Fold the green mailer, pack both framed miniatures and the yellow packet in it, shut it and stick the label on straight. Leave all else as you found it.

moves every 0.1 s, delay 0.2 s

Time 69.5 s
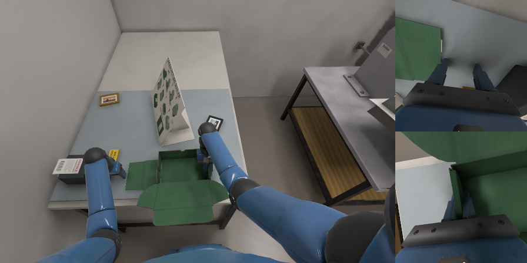C553 R512710342503589454400501494014e534641296 L402714343499599510400500494060e433650264

L509505503
L509504503
L508503502500500500500
L507498502
L507492502
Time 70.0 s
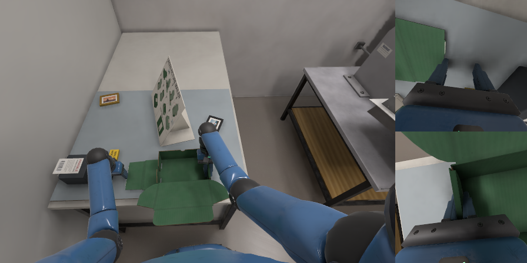C553 R512710342503589454400501494014e535640297 L404714344499599510400499494058e433650264

L508485503
L511481504
L514480504
L517482504
L521486504500501498500
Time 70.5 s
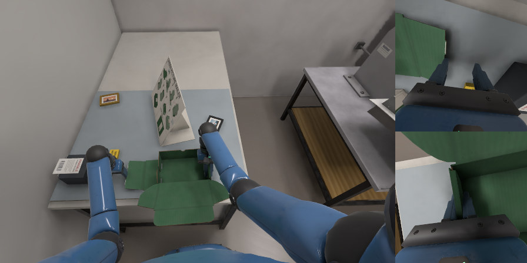C553 R512710342504589454400501493014e535641296 L406708343498599511400498494058e435650263

L524493504
L524506504
L522519504
L518526504500500500500
L514530503
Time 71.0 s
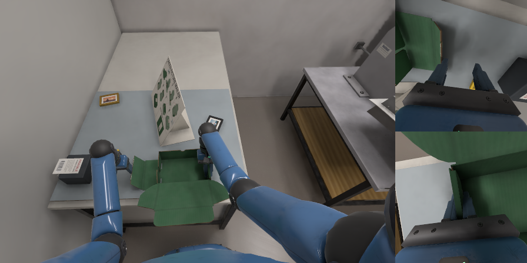C553 R512710343504589454400501493014e535640297 L415701344499599511400500494059e437651262

L510526503
L508519503
L507510503
L506502502500500500500
L506495502501500500500
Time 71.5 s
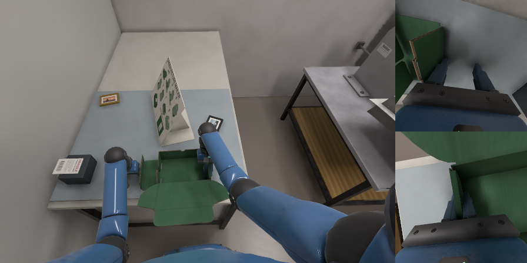C553 R512710342504589454400501493014e535640296 L422713344499599512400500494059e438651260

L506488503502501500500
L509481503503501499500
L513476503503500499500
L518474504503500499500
L523475504503501499500
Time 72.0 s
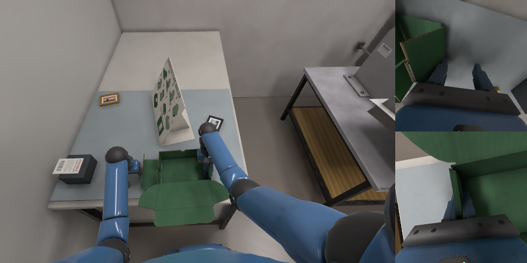C553 R512710342504589454400501493014e535641296 L424710344498599514400499494058e439652258

L527478504504501499500
L529482504503501500500
L531484504503501500500
L532485505503500500500
L531489505
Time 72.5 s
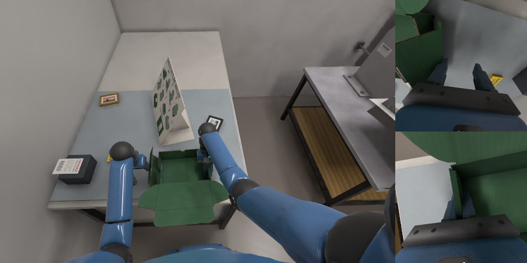C553 R512710342504589454400501493014e534641296 L435695345498598521400499494060e441652255

L529493505
L527499504
L524504505
L519511505
L514517504
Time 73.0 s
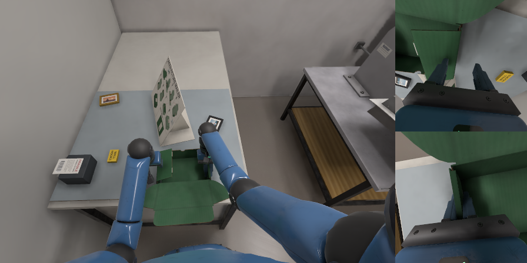C553 R512710342504589454400501493014e535640296 L451690346498597524400499494059e444652256

L507519503498500499500
L501519502496500499500
L497518502493500499500
L495516502492500499500
L496510503495500500500
